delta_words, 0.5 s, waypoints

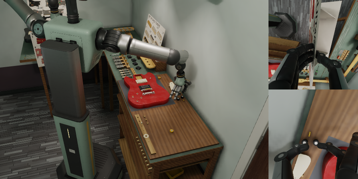R 381 1047 1403, 15 98 -14, -76 2 -66, 19, tips 0 -20 129, 23 103 129, 0 17 131, -23 101 130. L -599 720 1793, -3 100 7, -42 -8 91, 0, tips 0 9 144, 23 -6 146, 0 -6 146, -23 -6 146. Base. Camera 1122, 1 59 81, 100 -2 0

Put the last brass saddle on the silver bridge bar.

R right 23 down 30 near 5 ccw 8 tipright 1t500500500i500499500m500500500r500502498 L away 1 tipaway 0t500478487i500513493m500513493r500514493 B500500500
